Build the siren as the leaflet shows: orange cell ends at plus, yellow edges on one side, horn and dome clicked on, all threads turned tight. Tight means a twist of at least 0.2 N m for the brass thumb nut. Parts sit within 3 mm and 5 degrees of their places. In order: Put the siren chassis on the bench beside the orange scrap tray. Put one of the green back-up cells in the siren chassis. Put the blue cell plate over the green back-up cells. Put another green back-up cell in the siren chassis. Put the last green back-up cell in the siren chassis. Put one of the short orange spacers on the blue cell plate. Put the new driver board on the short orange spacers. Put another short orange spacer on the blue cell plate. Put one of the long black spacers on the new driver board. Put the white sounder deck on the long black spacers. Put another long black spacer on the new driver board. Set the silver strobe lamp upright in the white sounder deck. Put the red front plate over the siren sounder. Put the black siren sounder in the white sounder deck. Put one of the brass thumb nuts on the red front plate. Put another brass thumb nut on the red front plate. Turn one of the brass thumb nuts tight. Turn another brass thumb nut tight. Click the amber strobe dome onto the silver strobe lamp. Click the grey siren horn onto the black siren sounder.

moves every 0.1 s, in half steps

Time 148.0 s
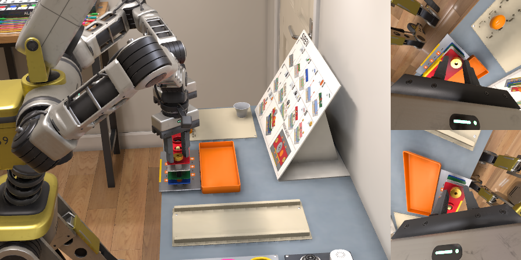C528 R481710601499600500424500435032e472620538 L479710643500600500577500564032e449645708

R500500500501378498500 L500500500500378500500
R499500502501378498500 L500500500500378500500
R500500500500378500500 L500500500500378500500e498486496
R500500500500378500500e514526490 L500500500500378500500
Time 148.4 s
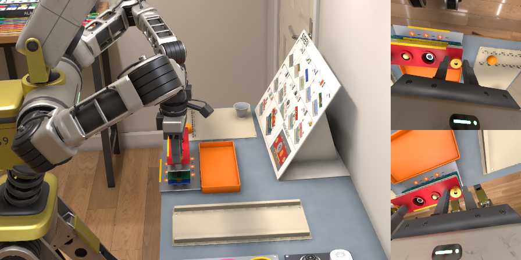C528 R480710601500600500503500400031e477628534 L479710643500600500498500600032e448643707

R500500500500380500500 L502500501500378500500
R500500500500380500500 L500500500500378500500
R500500500500378500500 L500500500500378500500e498486496
R500500500500378500500 L500500500500378500500
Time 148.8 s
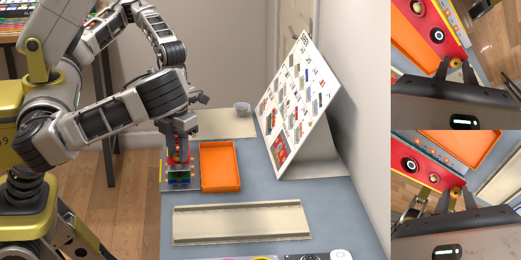C528 R481710601500600500579500439031e479634532 L479710643500600500421500561032e448640706

R500500500500394500487 L500500500500396500486
R500500500500478500500 L500500500500478500500
R500500500500568500500e492480504 L500500500500566500500e502504501
R500500500500612500500 L500500500500612500500
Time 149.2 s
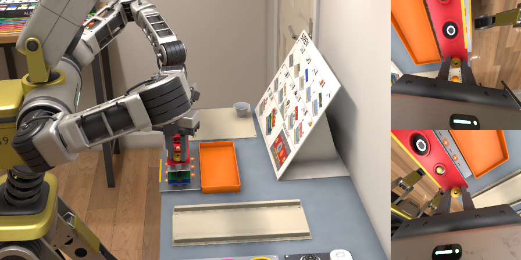C528 R480710601500600500590500456025e480635531 L479710643500600500410500544025e448640706

R500500500500620500492 L500500500500622500492
R500500500500622500500 L500500500500622500500
R500500500500622500500e484466513 L500500500500622500500e501510503
R500500500500622500500 L500500500500622500500
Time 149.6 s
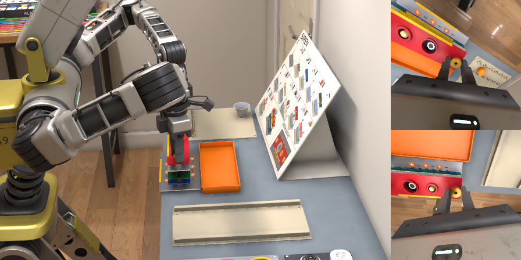C528 R480710601500600500523500403025e477629533 L479710643500600500478500598025e448643707

R500500500500622500500 L500500500500622500500
R500500500500622500500 L500500500500622500500e501510503
R501500498500622500500 L500500500500622500500
R501500498500622500500 L500500500500622500500
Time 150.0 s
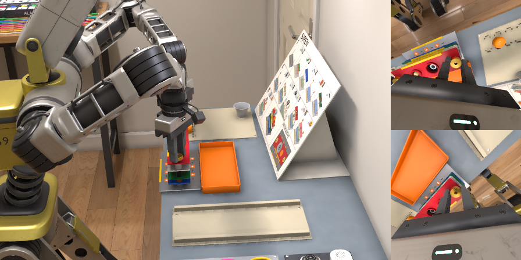C528 R480710601500600500438500421025e473622537 L479710643500600500562500578025e449645708

R501500498500614500500 L500500500500614500500e502506501
R501500498498572499500 L500500500500574500500
R501500498498528499500
hold
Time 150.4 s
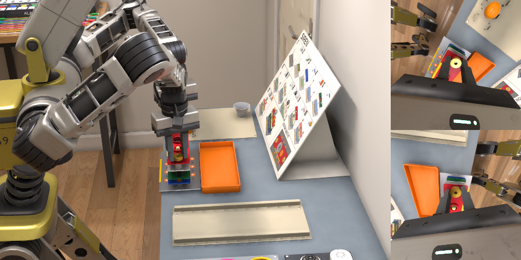C528 R480710601500600500406500465025e470618540 L479710643500600500594500534025e449646708

hold
R499500497500450500510 L498500499500450500510
R499500497500400500507 L498500499500400500507
R501500498500378500500 L501500498500380500500
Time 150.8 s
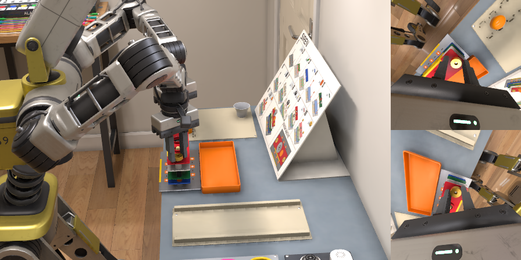C528 R480710601500600500423500436025e472621538 L479710643500600500576500565032e449646708

R501500498498376499500 L501500498500380500500e499484494
R501500498498376499500e517530485 L500500500500378500500
R500500500500378500500 L500500500500378500500
R499500502500378500500 L499500502500378500500
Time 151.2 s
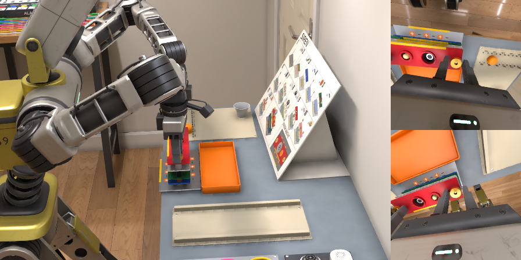C528 R480710601500600500503500400032e477628534 L479710643500600500498500600032e448643707

R500500500500378500500 L500500500500378500500
R500500500500378500500e512526489 L500500500500378500500e499484494
R500500500500378500500 L500500500500378500500
R500500500500378500500 L500498500500378500500
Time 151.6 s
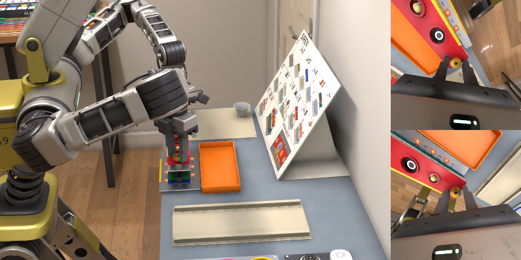C528 R481710601500600500580500439032e479634532 L479710643500600500421501561032e448640707

R500500500500396500486 L500500500499394502486
R500500500500478500500e500500500 L500500500500478500500e501494496
R500500500500566500500 L500500500500568500500
R500502500500612500500 L500500500500612500500
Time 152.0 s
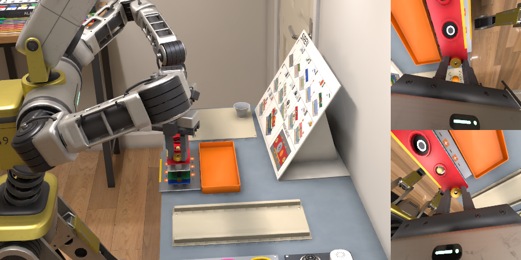C528 R481710601500600500590500456025e480635531 L479710643500600500411500545032e448640706

R500502500500622500492 L500502500500620500500e503512502
R500502500500622500500 L500500500500622500500
R500502500500622500500e484468513 L500500500500622500500
R500502500500622500500 L500500500500622500493
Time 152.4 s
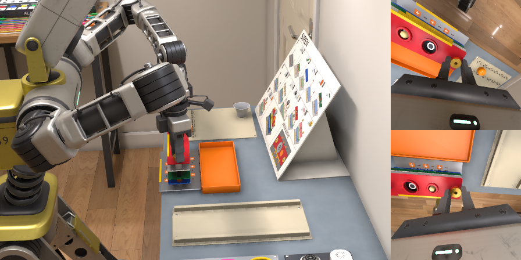C528 R480710601500600500522500403025e477629533 L479710643500600500478500598025e448643707

R500502500500622500500 L500502500500622500500e503512502
R500502500500622500500 L500502500500622500500
R500502500500622500500 L501502498498622499500
R500502500500622500500 L501502498498622499500e499510504
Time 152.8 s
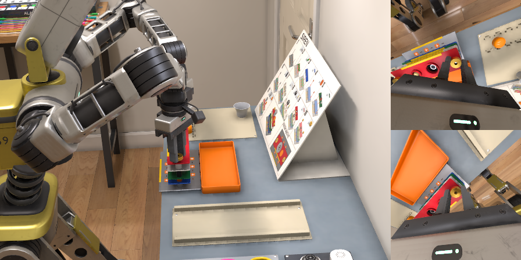C528 R480710601500600500438500421025e474623537 L479710643500600500562500578025e449646708

R500502500500614500500 L501502498498614499500
R500502500500572500500 L501502498500572500500
R500502500500528500500 L501502498500528500500
hold
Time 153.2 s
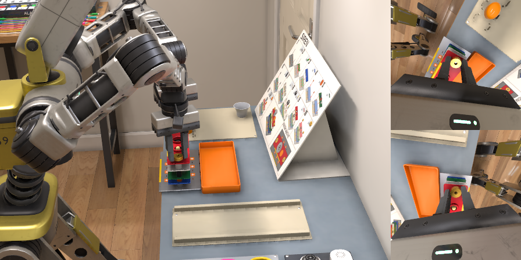C528 R481710601500600500406500466025e471619540 L479710643500600500594500535025e449647708

hold
R500502500500448500510 L501502498500450500510
R498502499500398500507e517524482 L501502498500400500507e497488498
R500502500502378501500 L501500498500378500500
